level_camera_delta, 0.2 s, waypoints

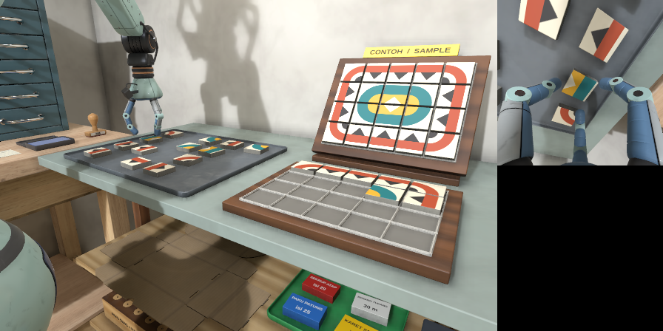R -302 185 924, 0 100 1, -73 -1 68, 65, tips 0 -41 147, 35 20 147, -35 20 147. Base. Camera 229, 0 31 95, 100 1 0

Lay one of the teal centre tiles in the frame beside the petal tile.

R501511499500500500501t500500500i500500500m500500500 B500500500
